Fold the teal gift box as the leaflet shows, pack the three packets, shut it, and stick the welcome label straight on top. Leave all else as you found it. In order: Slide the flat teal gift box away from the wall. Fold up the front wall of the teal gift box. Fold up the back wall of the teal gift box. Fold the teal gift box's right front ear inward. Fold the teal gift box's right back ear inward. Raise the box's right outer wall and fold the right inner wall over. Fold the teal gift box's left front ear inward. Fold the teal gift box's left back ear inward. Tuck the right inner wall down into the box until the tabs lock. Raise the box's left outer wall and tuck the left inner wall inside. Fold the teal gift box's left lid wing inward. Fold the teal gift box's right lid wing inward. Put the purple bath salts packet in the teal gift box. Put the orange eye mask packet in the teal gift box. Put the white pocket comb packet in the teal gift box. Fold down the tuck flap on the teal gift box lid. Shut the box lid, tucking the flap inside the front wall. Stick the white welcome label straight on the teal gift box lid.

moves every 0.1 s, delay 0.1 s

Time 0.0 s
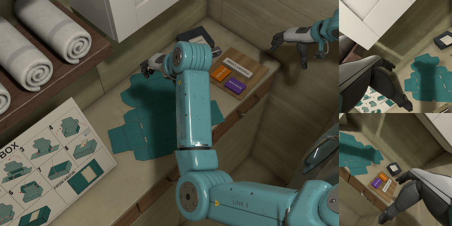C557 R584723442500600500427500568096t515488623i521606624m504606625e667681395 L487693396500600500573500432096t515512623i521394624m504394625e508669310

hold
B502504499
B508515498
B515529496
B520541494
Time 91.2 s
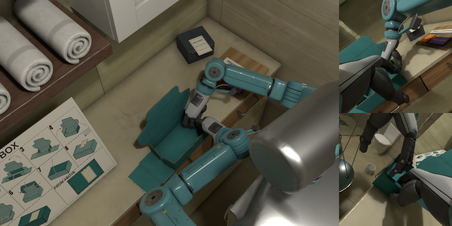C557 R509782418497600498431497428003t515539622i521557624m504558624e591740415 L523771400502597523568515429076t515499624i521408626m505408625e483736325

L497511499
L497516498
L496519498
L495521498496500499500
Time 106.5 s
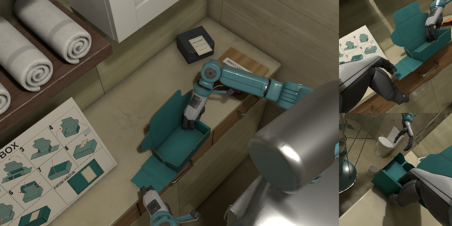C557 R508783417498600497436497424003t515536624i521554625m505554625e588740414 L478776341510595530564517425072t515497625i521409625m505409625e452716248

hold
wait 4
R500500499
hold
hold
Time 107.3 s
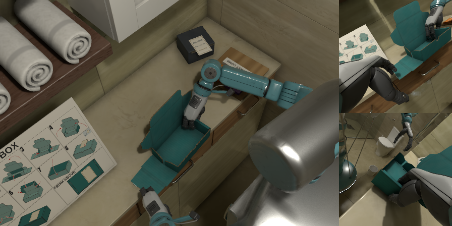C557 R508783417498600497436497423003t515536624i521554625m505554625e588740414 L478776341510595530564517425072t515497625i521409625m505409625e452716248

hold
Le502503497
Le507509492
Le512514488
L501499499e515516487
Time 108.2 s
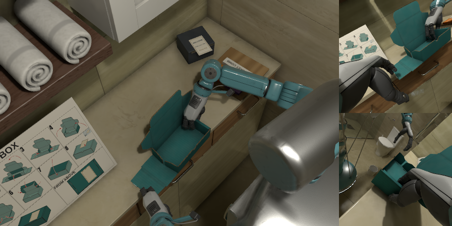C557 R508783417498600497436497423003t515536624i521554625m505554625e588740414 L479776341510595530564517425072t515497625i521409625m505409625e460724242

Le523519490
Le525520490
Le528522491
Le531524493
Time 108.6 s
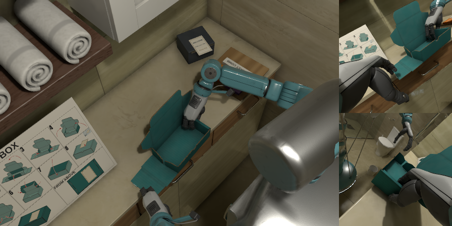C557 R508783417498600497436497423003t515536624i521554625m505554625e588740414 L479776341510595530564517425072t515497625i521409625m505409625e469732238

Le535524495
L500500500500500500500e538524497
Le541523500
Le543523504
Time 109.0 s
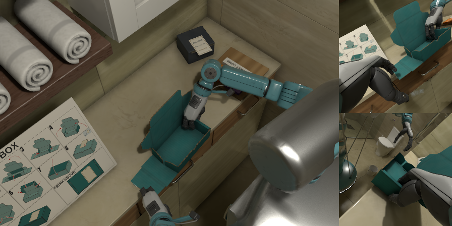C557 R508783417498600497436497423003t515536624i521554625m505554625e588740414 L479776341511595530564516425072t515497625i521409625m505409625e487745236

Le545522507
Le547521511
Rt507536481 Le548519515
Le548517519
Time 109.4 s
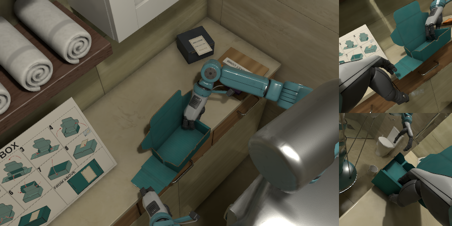C557 R508783417498600497436497423003t515536624i521554625m505554625e588740414 L479776341511595530564516425072t515497625i521409625m505409625e502751238

Le548514524
Le537510521
hold
hold
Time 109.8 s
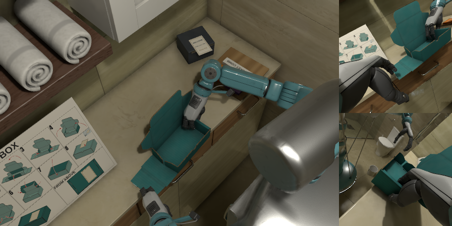C557 R508783417498600497436497423003t516536624i521554625m505554625e588740414 L479776341511595530564517425072t515497625i521409625m505409625e520757247

hold
hold
Rt505531485i498480490m500488494
R499500499500499500500t502514496i499491497m500495498
Rt500499500i499500500m500501500
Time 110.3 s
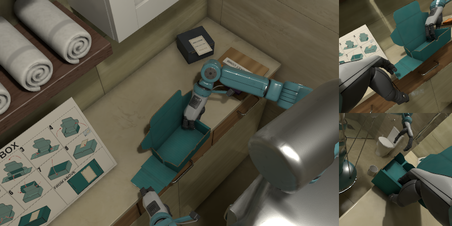C557 R508783417498600497436497423003t516536624i521554625m506554625e588740415 L479776341510595530564517425072t515497625i521409625m505409625e521758248

R499499498i499501500
R499498497502500499500t500499500i500502500m500502500
R499497496503500498500t500499500i500502500m500502500
R499496496503500497500t500497500i500505500m500505500
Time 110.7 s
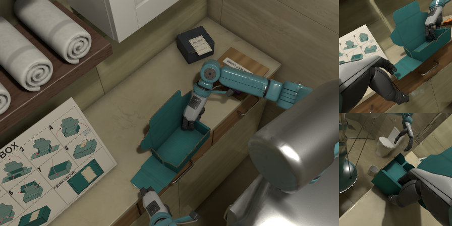C557 R508783415499600499436498423008t516533624i521556625m506556625e587740415 L479776341510595530564517425072t515497625i521409625m505409625e521758248

R499496496503500497500t500491500i500511500m500511500 L499501499501500500500
R499497495503500497500t500486500i500516500m499515500 L496504497504501498500
R500499496503500497500t500483500i500518500m499517500 L493508494508503496500
R499500496503500497500i500514500m499514500 L492509493511503495500
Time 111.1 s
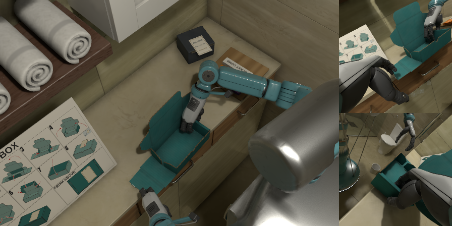C557 R508781414503600503436504423026t516525624i521566626m505566625e586739415 L478777341512594532564518425072t515497625i521409625m505409625e521757246

R498501496504500497500 L492509493511503495500
R497501497504500497500 L492510493511503495500
R497501498503500498500 L492511494511503495500
R497501497 L493512494511503495500
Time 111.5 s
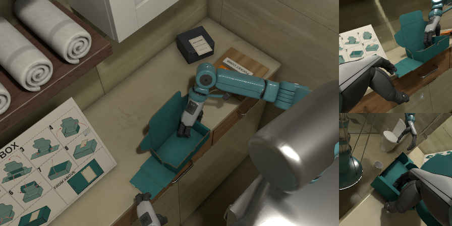C557 R507782413507599509437511423052t516513624i521580626m504580625e584739415 L475781338521586547561526425072t515497625i521409625m505409625e514750234

R498501497500500499500 L495512495511503495500e477485483
R500503499 L497513497511503495500e472484486
R501506501 L497514497511503495500e468484489
R501509501 L497515497509502495500e482493497
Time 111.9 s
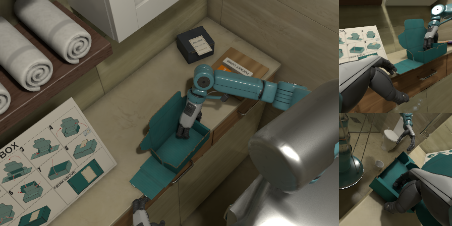C557 R506782412508599509437512423052t516513624i521580625m504580625e584739414 L473785337528577558560533427072t515497625i521409625m505409625e505745228

R501511501i500501500 L496514498509501495500e510510509
R502511502 L499508500507501496500
hold
Ri500503501m499502501 L500500501501501500500
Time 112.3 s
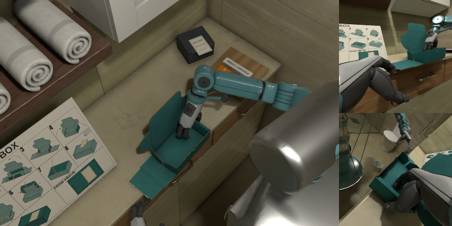C557 R506783412507599508437510423051t516513624i521578625m505579625e584739414 L472790336534567566561538430072t515497625i521409625m505409625e505746230

Ri500504501
hold
Rm499503501 L499500501
Ri499505501
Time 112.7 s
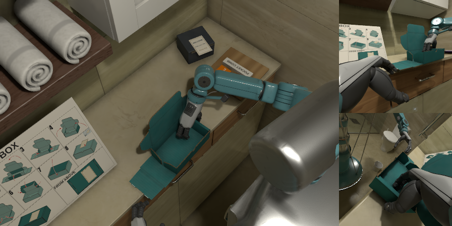C557 R506783412506600507437510423051t516513624i521579625m504580625e584739414 L472790336534566566560539430072t515497625i521409625m505409625e506747230

hold
Ri499505501 L499500501
Ri499505501
Ri499506501m500503501
L499501501
hold
R501511501
Ri499506500 L499504502
Ri499507500m501503501 L498514503500501500500
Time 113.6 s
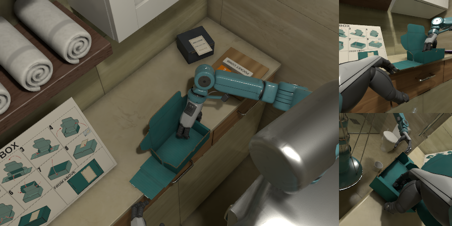C557 R506783412506600507437510423052t516513624i521579626m504580625e584739414 L472790336534566566560539430072t515497625i521409625m505409625e506747231

L500520505500502500500
L505516510
L507507512500502502500
Ri499507501 L502497508501508506500
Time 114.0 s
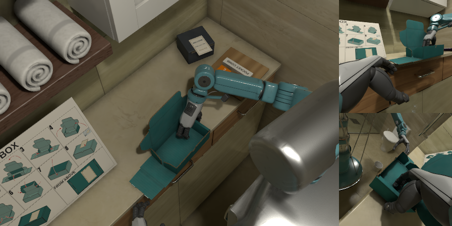C557 R506783412506600508437510423052t516513624i521579625m504580625e584739414 L473796338536566566559539429072t515497625i521409625m505409625e508751235

Ri499508501 L497487504502513509500
L494478504502515510500
L495472507502515510500
L497470511503515510500
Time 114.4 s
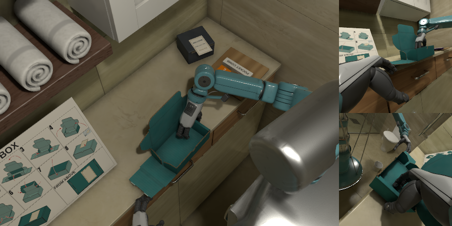C557 R506783412506600508437510423052t516513624i521579626m504581625e584739414 L473792341538569562542546422072t515497625i521410625m505409625e502751237

L499471515503515510500
L500473519503515510500
Ri499509500m500502501 L501475523503515510500
L503478526503515510500
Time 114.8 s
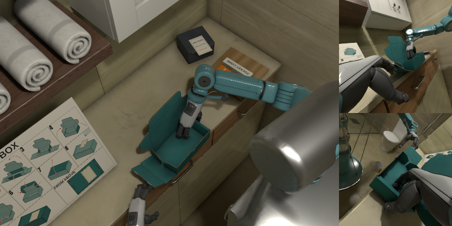C557 R506783412506600508437510423052t516513624i521579626m504581625e584739414 L473779346540573556517554418072t515497625i521410625m505409625e491749239

Ri498509500 L504481529503515510500
L505484532503514510500i501499500
L505488529502512509500
L502494517501507505500i501498500
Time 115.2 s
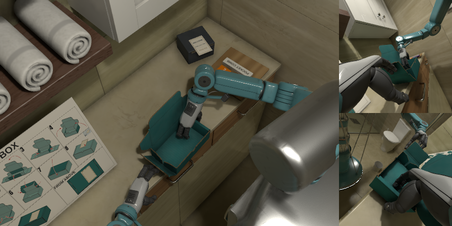C557 R506783412506600508437510423053t516513624i521579626m504581625e584739414 L474771357540577550490558419072t515497625i521411625m505409625e480749251

Rm500501500 L500499506i500498500
Ri498510499
hold
Rm500501501 L499500502500500500500t500499500i499500500m499502500
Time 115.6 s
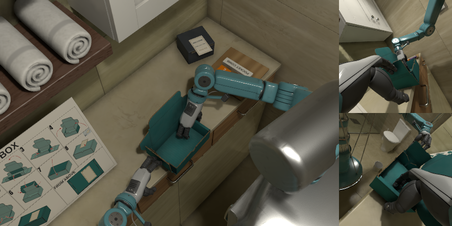C557 R506783412506600508437510423053t516513624i521580625m504581625e584739414 L475770361539578549483558421072t515497625i522410626m505409625e478750256

L502499513501504502500t500496500i500504500m499505500
Ri499507501 L506497527501508506500i500504500m500505500
Ri500505501 L509497533502511508500t500496500i500504500m500505500
L509500531502511508500t500496500i500504500m500505500
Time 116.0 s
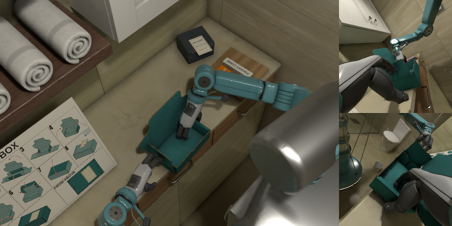C557 R506783412506600508437510423055t516513624i520586625m504580625e584739414 L477769368539580547473558423064t515494625i521415626m504414625e475750265

Ri501501501 L508503525502511508500t500496500
Ri501499501 L507507521502511508500t500496500
Ri501498501 L506510518502511508500t500496500i500501500m500502500
Ri501497501 L504511515502511508500t500498500i500498500m500499500
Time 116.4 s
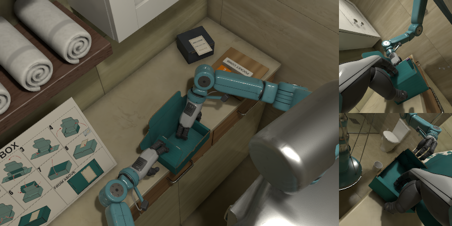C557 R506783412506600507437509423056t516513624i520586625m504580626e584739414 L480770377537582544457557430056t515490625i521420625m504419625e473750275

Ri501496501 L502509509501508506500i500499500
Ri500495501
Ri500494501m499501500 L500502501
Ri500493500
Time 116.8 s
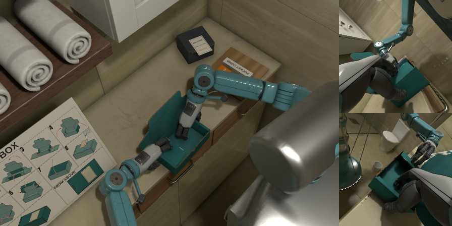C557 R505783412506600507437509423055t516513624i521585626m504581626e584739414 L481773381535584541445554437054t515488625i521418626m504418625e472749282

R504512502503500497500
Ri501493500m500499500 L501502502t500496500i500505500m500504501
Ri501492500 L503504504t500495500
Rm501500500 L504506506497500502500i500505500m500505500
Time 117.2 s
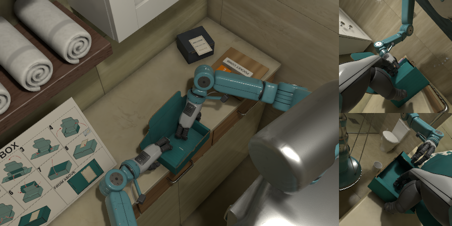C557 R505783411506600507436509423055t516513624i521584626m503581626e584739414 L481773381535584541445554437053t515487625i521419626m504418625e472749282

Ri500491500m501500500 L503508505492500507500t500496500i500505500m500502500
Ri500491500 L501509503487500512500t500496500i500505500m500499500
R505511503i500490500 L500510502485500513500t500496500i499500500m500499500
Ri500489500 L500509502485500513500t500496500i500499500
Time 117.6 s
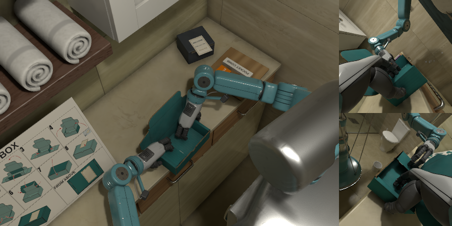C557 R505783411506600507436509423054t516513624i521583626m504580626e584739414 L482776382527591532440542432043t516482625i521425626m504422625e470747284

L500508501485500513500t500496500
Ri500488500 L500507501486499513500t499495500
Ri500488499 L499506501488500511500t499495500
L498504500490500508500t500495500
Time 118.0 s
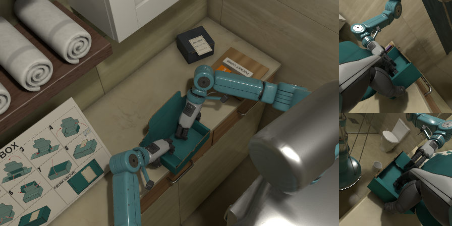C557 R505783411506600507436509423054t516513624i521583626m504580626e583739414 L481779381510599512435515425040t515477625i521423626m504421625e466743290

Ri500488499 L497503498494500505500t500495500
Ri500490499 L497502497t500496500
Lt500496500
Ri500499500m499498501 Lt500496500i500501500
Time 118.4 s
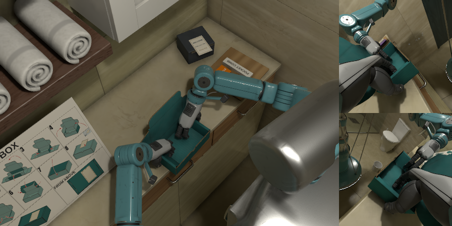C557 R505783411506600508437510423050t516513624i521573625m504582624e584739414 L480780380502600502435503424034t515471625i521422626m504421625e465741293

Ri500506501 Lt500496500
Ri500509501 L500502501t500496500
Ri500510501m500497502 L500504501t500496500
Ri500511501m500496502 L500505501t500496500
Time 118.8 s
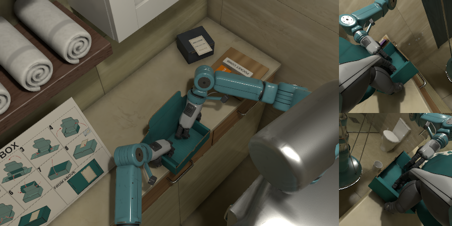C557 R506783412506599508437510423050t516513624i521573625m504583624e584739414 L480780380502600503435503424030t515466625i521422626m504421625e465741293

Ri500511501 Lt500496500
Ri500510500m500495502 Lt500496498i500504499m500502499
Ri500510500 Lt502482492i499514497m500507498
Rm500495501 Lt504469484i499523494m500512497
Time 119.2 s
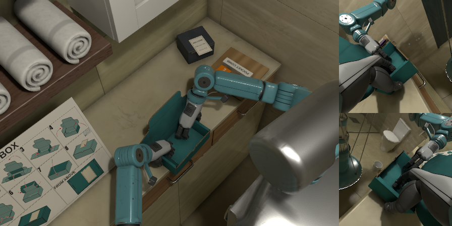C557 R505783412506600508437510423052t516513624i521578625m504582625e584739414 L480781380502600503435503424027t515464625i521422626m504422625e465741293

Rm500495501 L500501501t505465481i499525493m501512497
Rm500495501
hold
Lt504469483i499519494m500506499
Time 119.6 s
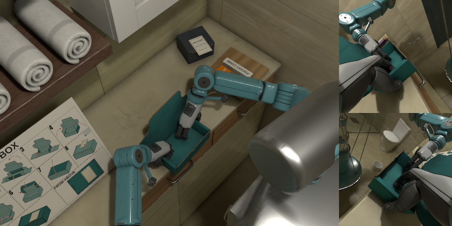C557 R506783412506599508437510423051t516513624i521581625m504577625e584739414 L480782379502600502435503424007t516455621i521433623m505432622e465742292

Rm500501501 Lt504474485i500516495m500505499
Rt499501500i501505501m500503501 L501497503500500500500i500517495
Rm500504501 Lt504473485i500518494m500506498
Rm500505500 Li499519494m500507498
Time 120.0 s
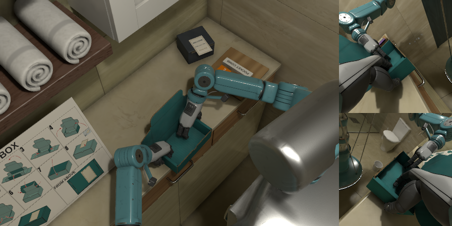C557 R506783412506599508437510423051t516512624i521581625m504575626e584739414 L480782380501600502435502424004t516453621i521435624m505433623e465742292

Ri500504501m500506500
R503509500t500498500i500507501m500509500
R503503501t500492500i500514500m500515500
R503495501501501499500t500487500i500519500m500519500
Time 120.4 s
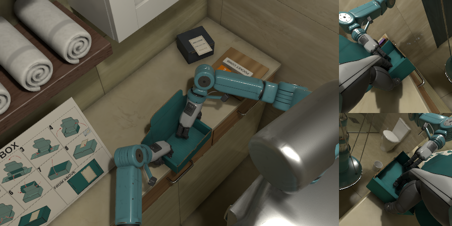C557 R506783412506599508436510423054t515512624i521582625m504580625e584739414 L480782380501600502435502424003t516453622i522435624m505434623e465741292

R503483501497506503500t500490500i501519499m500517499
R502471501495512506500t500495500i500505499m500506499e516497506 Lt504472484i499520493m500509497
R502466500495516505500i500495500m500497500
R503468496496518504500i500492500m500494500
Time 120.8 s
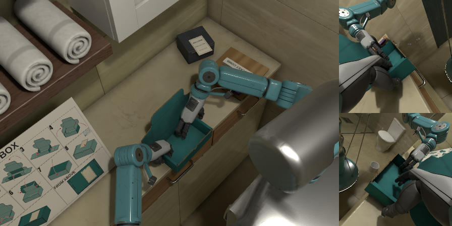C557 R507776413503600504430505429084t515501624i521601625m504599625e588739416 L480781380502600502435503424003t516452622i522435624m505433623e465741293

R506480491497518503500 L499501502
R508490489497518503500 L497501505500501500500
R507494489497519502500m500499500 L495500509500502500500
R504495491497518502500 L494500512i498520492m500510496
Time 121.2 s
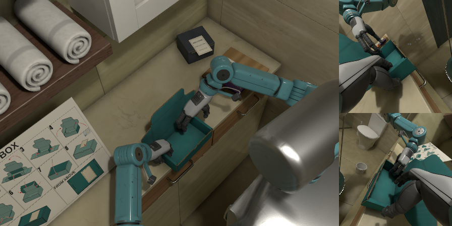C557 R509766409499600499414498450077t515501624i521593625m504593625e596740415 L479782381502600502434503424003t516452622i522435624m505433623e465741294

R501497494498515502500 L494500511500501500500
R499499496499512502500 L494500510500501500500
R497499496499510501500 L495500509500501500500
R496499496498510501500 L495500509500501501500
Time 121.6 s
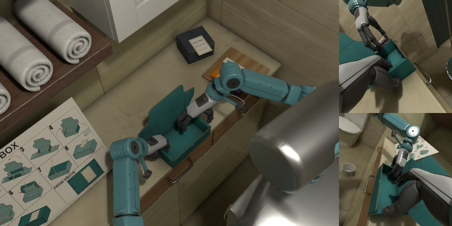C557 R510765406495600497405494471077t515501624i521593625m504593625e601743413 L477781386502600502433503426003t515452622i521435624m504433623e465739299

R495500497499510501500 L495500509500501501500
R494500497499510501500 L495500509500501500500t505473485m500511495
R494500496499510501500 L494500509500501500500
R493501495499511502500 L494500510500501500500
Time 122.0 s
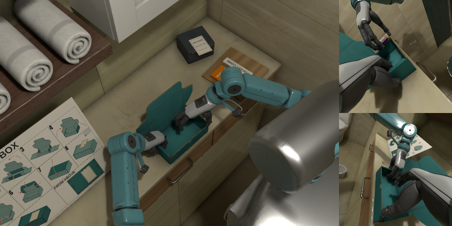C557 R508764405493600495401492485077t515501624i521593625m504593625e600745410 L475781389502600502432503427003t515453622i521435624m504433623e466737303

R490501493498514502500 L494500511500502500500
R487501490498518502500 L494500511
R486503486498519502500 L495500509500501500500
R487503484498518503500 L496500506
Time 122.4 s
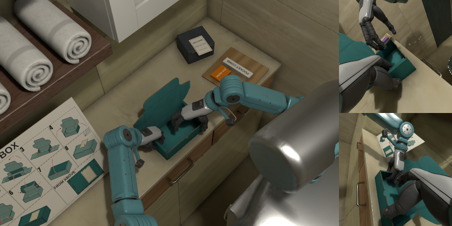C557 R503765402490599495401490506077t515501624i521593625m504593625e598749405 L472782394502600502430503429003t515453622i521435624m504434623e466735309

R488503482498518503500
R488503480498518503500
R488502479498518503500
R488502480498517502500e486509477
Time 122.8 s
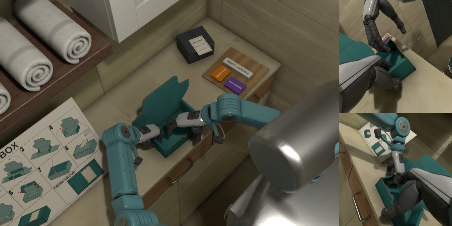C557 R498766394484599495406487533077t515501624i521593625m504593625e593755394 L471781395502600502430503429003t515453622i521435624m504434623e467733311

R488502481498517502500e486504485 Lm500512494
R489503483498516502500e486502490
R489502484498515503500e486500492
R490501486498513502500e487499495
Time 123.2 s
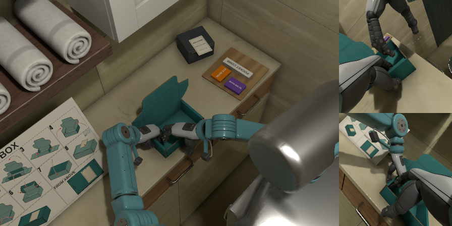C557 R493767386480598496418485555077t515501624i521593625m504593625e587758386 L471782395502600502430503429003t515453622i521435624m504434623e467734311

R494500492499507501500
hold
Lt505474485i499519493
hold
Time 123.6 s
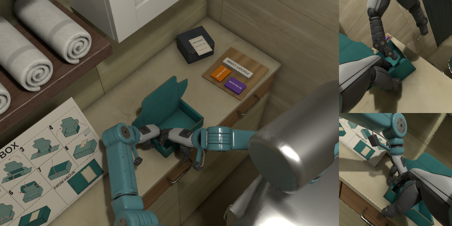C557 R490767382477597497426485565077t515501624i521593625m504593625e583757384 L471782395502600502430503429003t515453622i521435624m504434623e467734311

hold
hold
hold
L501500500
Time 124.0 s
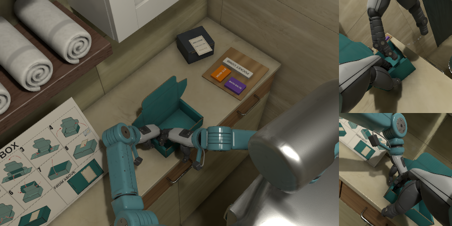C557 R490767382477597497425485565077t515501624i521593625m504593625e583757385 L471782395502600502430503429003t515453622i521435624m504434623e467734311

hold
hold
R501506503500498500500 L500502500t504474486m501512494
R502512506500497500500 L500504500
R502513505 L500505500
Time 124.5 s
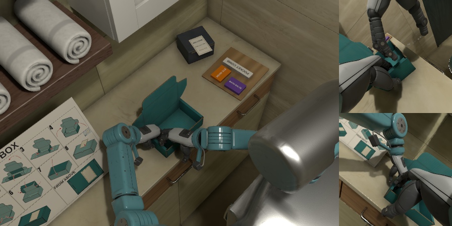C557 R490768383478597497424485564077t515501624i521593625m504593625e584757385 L471782395502600502430503429003t515453622i520435624m504434622e467734311

R501511502 L500505500
R501510501 L500506500
R503512502
R504515503
